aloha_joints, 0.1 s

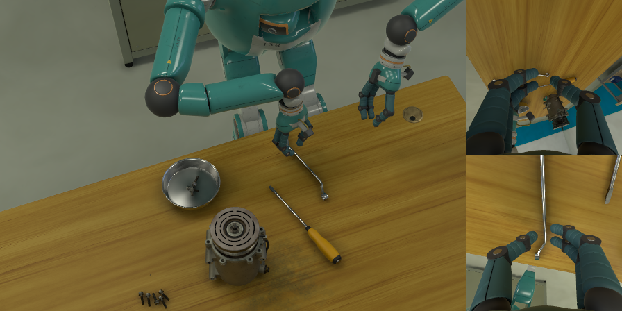R joints 100 54 -71 120 -102 87 -22, 442 -80 41, 10 3 -99, 33 -94 0, 20, tips 0 -19 146, 12 18 147, -12 18 147. L joints 134 78 -100 126 89 -50 -91, 497 105 160, 34 -34 -88, 94 21 28, 18, tips 0 18 145, 12 -17 147, -12 -17 147. Torso joints 375. Camera 1522 -479 1729, -54 12 -83, 28 96 -4
[2.345, 1.358, -1.753, 2.199, 1.547, -0.865, -1.593, 0.14, 0.000, 0.018, 0.145, 0.012, -0.017, 0.147, -0.012, -0.017, 0.147, 1.751, 0.950, -1.239, 2.089, -1.775, 1.510, -0.381, 0.16, 0.000, -0.019, 0.146, 0.012, 0.018, 0.147, -0.012, 0.018, 0.147, 0.375]

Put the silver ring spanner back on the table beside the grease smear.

[2.345, 1.357, -1.753, 2.199, 1.548, -0.865, -1.593, 0.14, 0.000, 0.018, 0.146, 0.012, -0.017, 0.147, -0.012, -0.017, 0.147, 1.742, 0.948, -1.245, 2.087, -1.787, 1.503, -0.381, 0.20, 0.000, -0.022, 0.146, 0.012, 0.021, 0.147, -0.012, 0.021, 0.147, 0.375]
